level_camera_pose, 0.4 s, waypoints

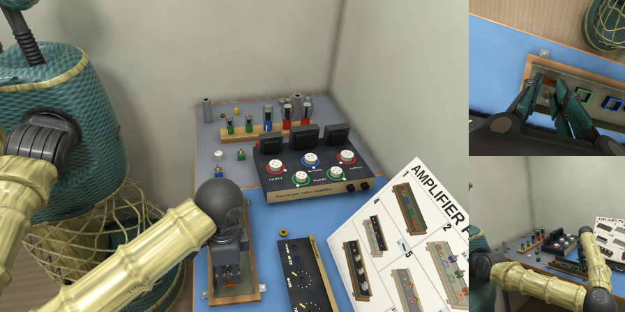R -47 631 351, 0 100 0, -9 0 100, 25. Base. Camera 685, -3 64 76, 100 5 0
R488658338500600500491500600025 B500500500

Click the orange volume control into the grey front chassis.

R488659338500600500491500600000
